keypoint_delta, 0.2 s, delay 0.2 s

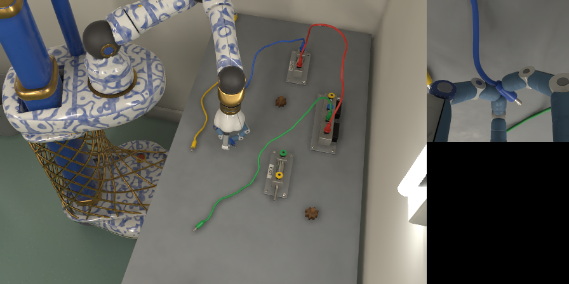R 46 1133 795, -1 99 -13, 72 -8 -69, 4, tips 0 -5 131, 20 3 131, -3 3 131. Base. Camera 1174, 0 82 58, 100 0 0

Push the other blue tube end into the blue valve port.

R481528476496500552506504508t500522478i466489468m529482461 B500500500
